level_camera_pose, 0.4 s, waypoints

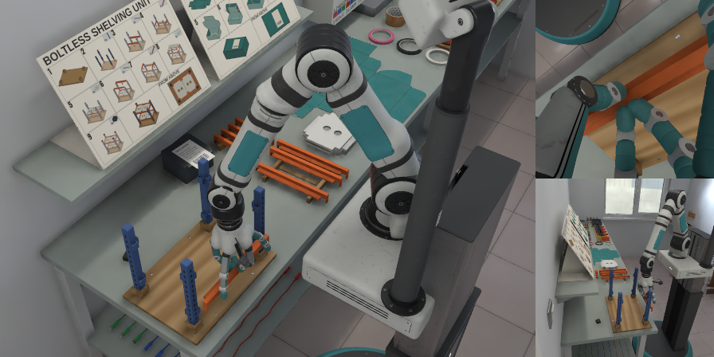R -65 1277 1004, 8 100 -5, -81 10 57, 7, tips 0 -12 146, 90 -29 145, 6 10 145, -6 10 145, -89 -29 145. Base. Camera 1417, 1 70 72, 100 -1 0
R484819501508600495419510557007t500500500i500500500m500500500r500500500l500500500 B500500500

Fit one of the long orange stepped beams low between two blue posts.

R482822502507600494418509557011t500527480m491477483r508479485
